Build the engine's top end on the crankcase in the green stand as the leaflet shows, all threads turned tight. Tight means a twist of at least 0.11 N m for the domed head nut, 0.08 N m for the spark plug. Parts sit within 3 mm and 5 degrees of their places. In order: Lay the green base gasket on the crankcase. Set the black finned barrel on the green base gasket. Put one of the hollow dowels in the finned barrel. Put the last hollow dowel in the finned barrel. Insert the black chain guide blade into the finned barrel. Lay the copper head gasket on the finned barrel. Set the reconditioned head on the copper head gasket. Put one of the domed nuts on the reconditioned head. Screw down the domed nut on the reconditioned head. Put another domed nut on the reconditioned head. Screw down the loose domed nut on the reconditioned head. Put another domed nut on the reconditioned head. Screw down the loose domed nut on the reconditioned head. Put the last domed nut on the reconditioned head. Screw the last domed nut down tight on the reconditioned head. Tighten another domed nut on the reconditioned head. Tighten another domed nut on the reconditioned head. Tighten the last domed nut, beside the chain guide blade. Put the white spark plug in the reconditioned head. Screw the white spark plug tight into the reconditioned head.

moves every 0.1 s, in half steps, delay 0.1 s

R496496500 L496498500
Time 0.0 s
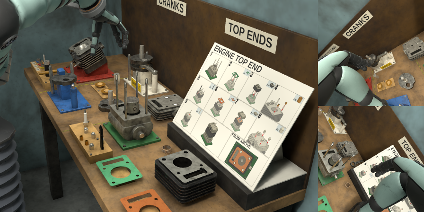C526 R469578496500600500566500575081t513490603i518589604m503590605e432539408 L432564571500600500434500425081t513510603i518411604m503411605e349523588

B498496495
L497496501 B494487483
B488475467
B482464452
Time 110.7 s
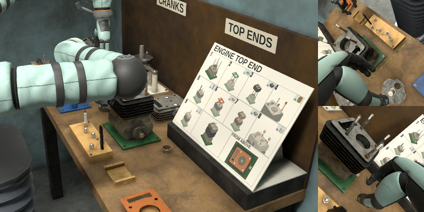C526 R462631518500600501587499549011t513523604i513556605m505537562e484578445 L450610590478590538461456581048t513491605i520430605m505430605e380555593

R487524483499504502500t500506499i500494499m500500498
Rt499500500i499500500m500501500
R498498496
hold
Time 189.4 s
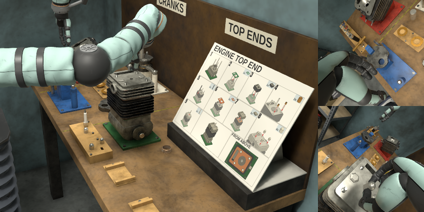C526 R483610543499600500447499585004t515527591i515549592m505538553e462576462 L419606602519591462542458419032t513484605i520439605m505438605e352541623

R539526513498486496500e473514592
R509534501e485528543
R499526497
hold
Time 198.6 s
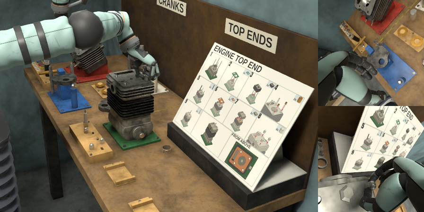C526 R493620545499600501587501451004t515527590i516550591m506538553e455561484 L419606602519591462542458419032t513484605i520439605m505438605e352541623

hold
R498494499498502499500
hold
hold
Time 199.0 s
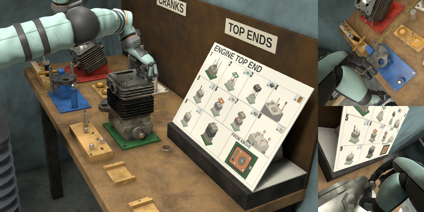C526 R493620545500600501577501436004t515528590i516550591m506538553e453561489 L419606601519591462542458419032t513484605i520439605m505438605e352541623

R499492497t501504499i500495498
R502490497498492499500t500499500i500499500
R502492497498460499500i500501500
R500494496500424500500t500499500i500502500
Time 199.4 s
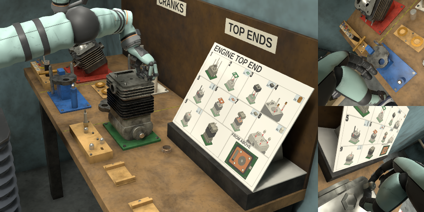C526 R493620545500600500579500438005t514527591i516550592m506538553e453561488 L419606602519591462542458419032t513484605i520439605m505438605e352541623

R500496496500408500500t500498499i500503499
R502496497500404500500t500497500i500503499
R502496497500404500500t499497500i500503499e522526417
R501498498502404501500t500498500i500503500m500500501
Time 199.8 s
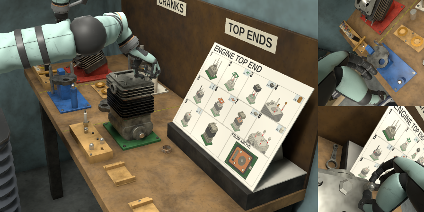C526 R493619545500600499600500498009t515524590i516553591m506538553e460564471 L419606602519591462542458419032t513484605i520439605m505438605e352541623

R500498500501404503500t500499500i499502501m500499505
R500498500500406500500t500501500m500500505
R500498500502404501500t500501500i499500500m500500505
R500498500501404503500m500500505
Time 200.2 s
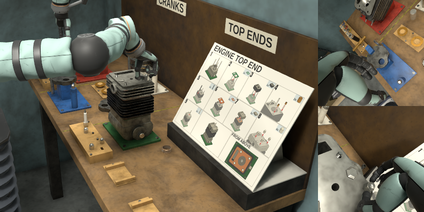C526 R493619545501600499576500565012t514522590i515556592m506537557e462570456 L419606602519591462542458419032t513484605i520439605m505438605e352541623

R500498500502406501500
R500498500502406501500t500502500i500497500
R499498502500404500500t500505500i500495500
R496498502500404500500
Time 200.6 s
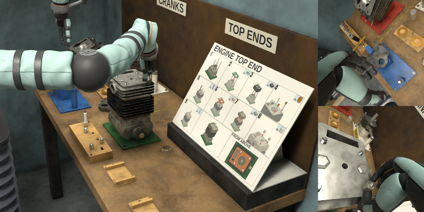C526 R494619545500600499513501599010t514523590i515555591m506537562e463578456 L419606601519591462542458419032t513484605i520439605m505438605e352541623

R496498502500404500500i500496500
R494496501500416500500t500498500i500499500
R494496498500486500500t501500499i501496498
R496496495498562499500t501505497i502493496m500500497
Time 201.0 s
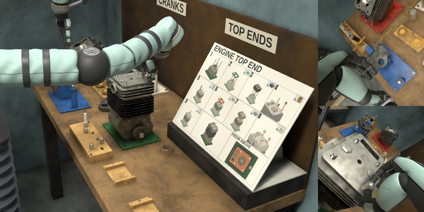C526 R494619546500600500446500584005t514527591i515552592m506537562e460581474 L419606602519591462542458419032t513484605i520439605m505438605e352541623

R499496490499598497500t501508496i502492496e517490402
R499496490501608498500i501494497e509470418
R497496493503610499500t502509496i501491496m500500497e504456446
R496498495503610499500t502508497
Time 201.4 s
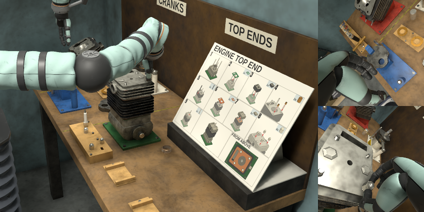C526 R494619546500600498506502600004t514527590i516551591m506537559e463578457 L419606601519591462542458419032t513484605i520439605m505438605e351541623

R495498497501608498500m500500497
R495498497501608498500
R495498497501610498500m500500498
R495498497501610498500m500500498
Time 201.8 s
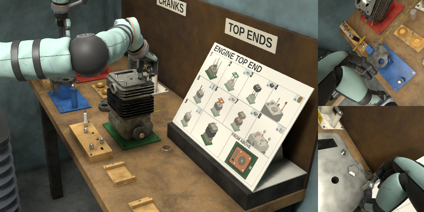C526 R494619545499600499577501563004t514527590i515550591m506537556e462567457 L419606601519591462542458419032t513484605i520439605m505438605e352541623

R496496500499612497500
R496496500499612497500
R496496502499610497500m500501498
R498496503499604497500t502507497i501493496m500501499
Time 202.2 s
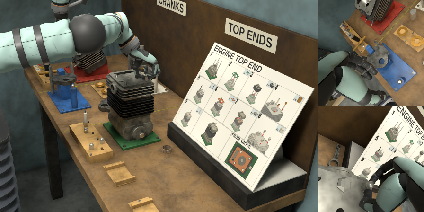C526 R493619544499600500599501484004t514527590i516549591m506537554e459561474 L419606601519591462542458419032t513484605i520439605m505438605e352541623

R501496503499534497500t501503499i500497499
R502496501499448497500t501500500i500501500m500499501
R503496499500404500500t501499500i500501500e532510416
R504496498500390500500t501497500i500502499
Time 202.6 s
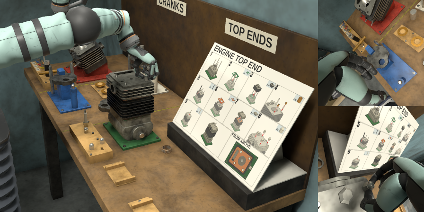C526 R493619545500600500593500462005t513527590i515550592m506538553e456560481 L419606602519591462542458419032t513484605i520439605m505438605e352541623

R501496498500390500500t500497500i500502499
R500496500502390501500t500496500i500503500
R500498500502390501500t501498500i500504500m500500503
R500498500502390501500t501500500m500500505
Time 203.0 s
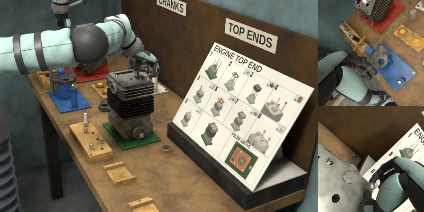C526 R493619545500600499590501544009t513523590i515553591m506537554e462566461 L419606602519591462542458419032t513484605i520439605m505438605e352541623

R500496500502390501500m500500505
R501496498502392501500i500499500m500500506
R500498500502392501500t501505500i500496500
R498498503502390501500
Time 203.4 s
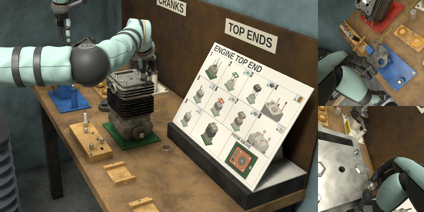C526 R494619545500600498519502598010t514523590i515555591m506537561e463578457 L419606601519591462542458419032t513484605i520439605m505438605e352541623

R496496502502392501500i500496500
R496496502502398501500t500502500i500501500
R494498501501452498500t500502500
R495498497499536497500t500499499i501497499
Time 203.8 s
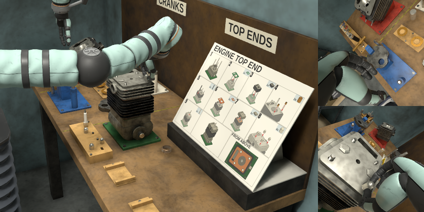C526 R494619546499600500450500587005t515527590i515553592m506537562e460580473 L419606602519591462542458419032t513484605i520439605m505438605e352541623

R498496492498588499500t500503498i501494498m500500498e515512408
R498496492501604498500t501507496i501491496m500500497
R499496494501608498500
R496496495501610498500t502508497i502491497m500500497
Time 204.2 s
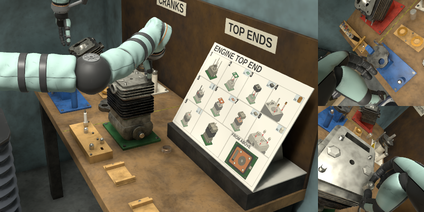C526 R494619546500600499497501600004t514527590i515551591m506537561e462581459 L419606601519591462542458419032t513484605i520439605m505438605e351541623

R495496497501610498500
R495496497503610499500i501492496m500500497
R497496498501610498500
R497496498499610497500m500500497
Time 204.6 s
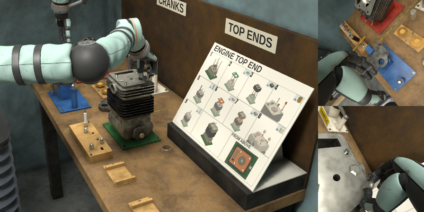C526 R494619545499600500572501569003t514528590i516550591m506537557e463571455 L419606601519591462542458419032t513484605i520439605m505438605e352541623

R497496498499610497500
R497496498499610497500
R497496498498610499500m500501498e468468607
R498496499498610499500
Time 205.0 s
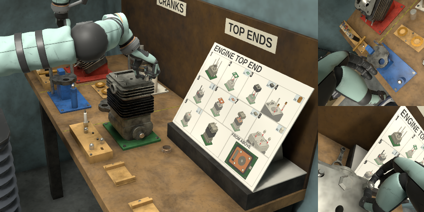C526 R493619544499600500600501493003t515527590i515550591m506537555e460564472 L419606601519591462542458419032t513484605i520439605m505438605e352541623

R498494499498590496500
R498494499498546496500
hold
hold
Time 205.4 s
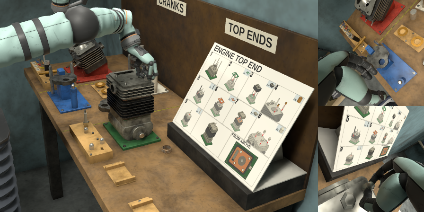C526 R493619545500600500578500437004t514527590i515550591m506538553e453561489 L419606602519591462542458419032t513484605i520439605m505438605e352541623

hold
R502496497t501504498i501496498
R504496498500492500500t500501500i500499500
R504498498502454501500t500499500i500501500
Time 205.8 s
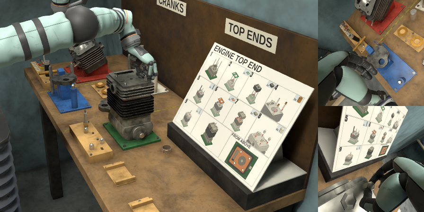C526 R493619545500600499577499437004t514527590i515550591m506538553e453561489 L419606602519591462542458419032t513484605i520439605m505438605e352541623

R505498496502414501500t500498500i500502500
R503498495500394500500t500498500i500502500
R503498495500390500500t500497500i500503500e529526405
R502496497502390501500t499498500
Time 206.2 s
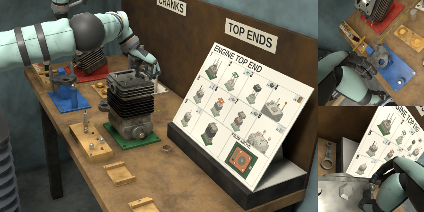C526 R493620545500600500599500486008t514524590i515552591m506538553e459563474 L419606602519591462542458419032t513484605i520439605m505438605e352541623

R501496498502390501500
R500498500500390500500i499502500m500499503
R500498500500390500500m500499506
R500496500502390501500t501500500m500499506
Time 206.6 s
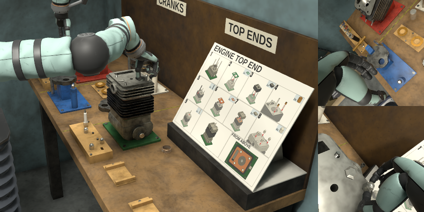C526 R494620545500600499577501564011t514522590i515554591m506537554e462570457 L419606601519591462542458419032t513484605i520439605m505438605e352541623

R500496500503390502500t501503500i500497500m499500507
R500496500502390501500t501505500i501495500
R499498502502392501500
R496498502502394501500t500503500i500496500
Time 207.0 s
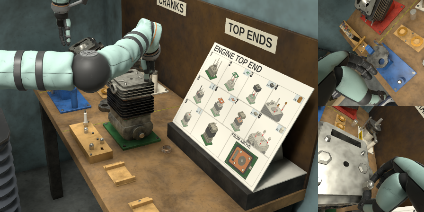C526 R494619545500600499504501600008t514525591i515553591m505536562e462579457 L419606601519591462542458419032t513484605i520439605m505438605e352541623

R494496501501404498500t500502500i499500500
R494496498501468498500t500502500
R496496495498548499500t500502500
R498496492498592499500t500500499i500497499m500500499e517492406
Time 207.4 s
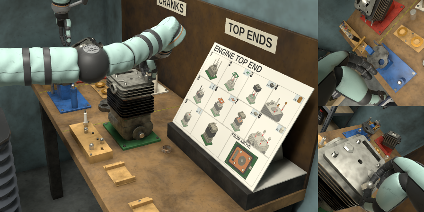C526 R494619546500600500449500586005t515527591i515552592m505537563e460581473 L419606602519591462542458419032t513484605i520439605m505438605e352541623

R498498492501606498500t501504497i501493497m500500497
R499498494503610499500t502507495i502490495
R498498496503610499500m500500497
R497496498501610498500t501507497i502491496m500500497
